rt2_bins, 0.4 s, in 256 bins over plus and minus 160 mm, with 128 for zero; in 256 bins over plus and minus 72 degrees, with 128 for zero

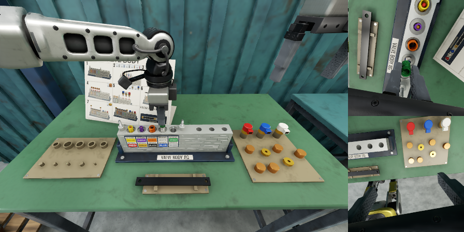R 350 -307 333, 0 0 -100, 0 -100 0, 110. L 445 -16 163, -1 1 -100, 99 -12 -1, 16. Base. Head -8 40. Camera 124 -12 441, 76 -10 -64, -13 -99 0

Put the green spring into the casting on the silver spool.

0 128 128 128 128 128 128 0 130 102 126 128 128 128 254 128 128 128 128 128
